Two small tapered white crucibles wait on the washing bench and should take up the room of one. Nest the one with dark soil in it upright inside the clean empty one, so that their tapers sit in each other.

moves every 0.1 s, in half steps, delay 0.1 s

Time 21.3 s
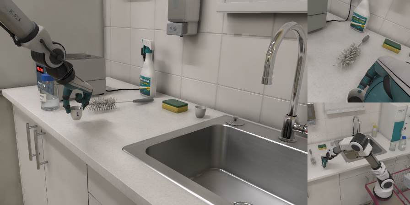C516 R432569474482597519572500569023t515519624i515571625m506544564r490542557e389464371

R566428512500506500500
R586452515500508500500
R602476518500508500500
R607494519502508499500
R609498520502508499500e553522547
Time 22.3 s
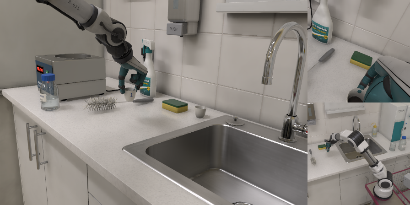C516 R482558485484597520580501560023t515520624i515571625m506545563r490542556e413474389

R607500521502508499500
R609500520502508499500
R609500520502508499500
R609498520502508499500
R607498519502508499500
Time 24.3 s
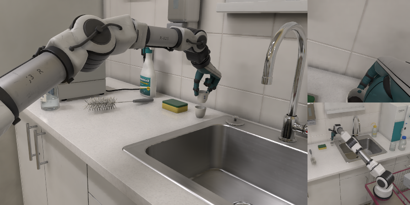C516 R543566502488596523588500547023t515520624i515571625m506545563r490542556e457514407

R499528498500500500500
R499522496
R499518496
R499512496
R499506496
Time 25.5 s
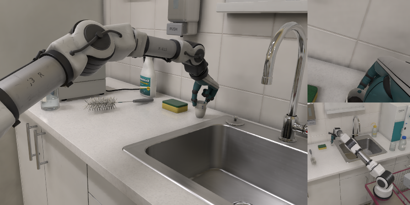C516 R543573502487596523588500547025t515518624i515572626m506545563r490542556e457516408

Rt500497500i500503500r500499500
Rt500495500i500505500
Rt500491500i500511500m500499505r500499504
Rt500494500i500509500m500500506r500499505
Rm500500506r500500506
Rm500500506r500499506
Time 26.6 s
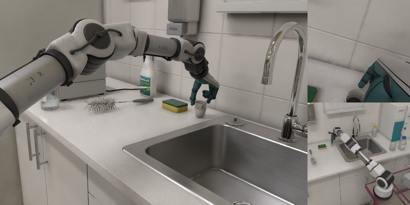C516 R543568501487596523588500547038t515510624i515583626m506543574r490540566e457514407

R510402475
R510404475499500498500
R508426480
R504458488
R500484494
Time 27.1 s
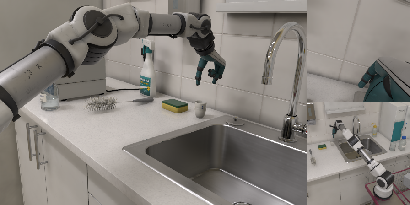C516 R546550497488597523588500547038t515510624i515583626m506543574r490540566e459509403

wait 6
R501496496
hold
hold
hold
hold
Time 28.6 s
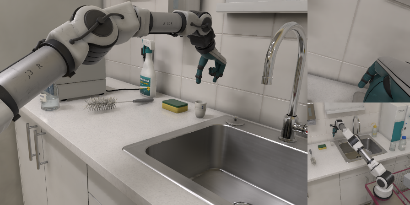C516 R546550497488597523588500547038t515510624i515583626m506543574r490540566e459509403

done
